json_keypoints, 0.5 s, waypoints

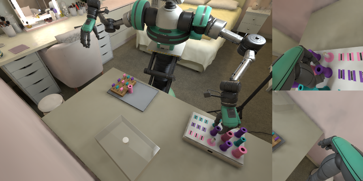R 382 -404 306, 0 0 -100, 100 0 0, 96, tips 15 -12 123, 21 106 124, 4 106 125, -13 107 122, -28 104 102. L 570 442 101, -2 0 -100, -90 -44 2, 13, tips 15 -26 124, 15 -65 126, 7 -45 63, -10 -43 56, -22 -42 51. Base. Camera 1023 209 719, -62 -30 -73, -42 91 -2
{"right": {"points": [382.0, -404.5, 426.3, 324.0, -404.5, 306.3, 440.0, -404.4, 306.3], "thumb": [14.9, -12.0, 123.1], "index": [21.1, 105.6, 124.2], "middle": [3.9, 106.3, 125.3], "ring": [-12.6, 106.7, 121.6], "little": [-28.1, 104.4, 102.2]}, "left": {"points": [572.5, 442.1, 221.1, 555.4, 434.3, 101.4, 585.3, 449.1, 100.8], "thumb": [15.1, -26.5, 124.3], "index": [15.0, -64.5, 125.8], "middle": [6.6, -45.1, 62.7], "ring": [-10.3, -42.6, 56.0], "little": [-22.0, -42.0, 51.1]}, "base": [0.0, 0.0, 0.000]}

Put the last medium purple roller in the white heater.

{"right": {"points": [382.3, -404.4, 426.4, 324.3, -404.4, 306.4, 440.3, -404.3, 306.4]}, "left": {"points": [567.3, 416.7, 250.8, 543.6, 406.9, 131.3, 585.6, 425.6, 130.3], "thumb": [14.9, -17.6, 124.3], "index": [15.1, -75.0, 125.2], "middle": [6.6, -44.1, 67.7], "ring": [-10.3, -42.1, 59.5], "little": [-21.5, -40.5, 53.6]}, "base": [0.1, 0.1, 0.000]}
